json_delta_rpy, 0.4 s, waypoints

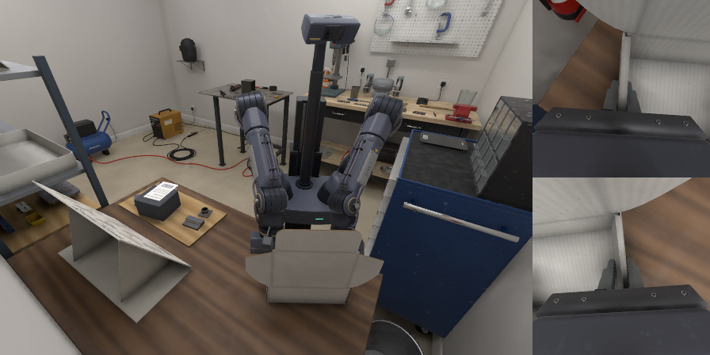R 551 -133 37, 32 2 -95, 4 -100 0, 18. L 543 73 24, 49 3 -87, 6 -100 0, 9. Base. Camera 986 -113 640, -84 -7 -53, -9 100 1

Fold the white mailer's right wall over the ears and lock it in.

{"right": {"position": {"x": 9.2, "y": -6.5, "z": -8.1}, "rotation": {"roll": 0.4, "pitch": -11.5, "yaw": -0.1}, "grip": 0.08}, "left": {"position": {"x": 0.2, "y": 0.2, "z": -2.7}, "rotation": {"roll": 0.1, "pitch": -0.4, "yaw": -0.2}, "grip": 0.06}, "base": {"forward": 0.2, "left": 0.1, "turn_left": 0.0}}
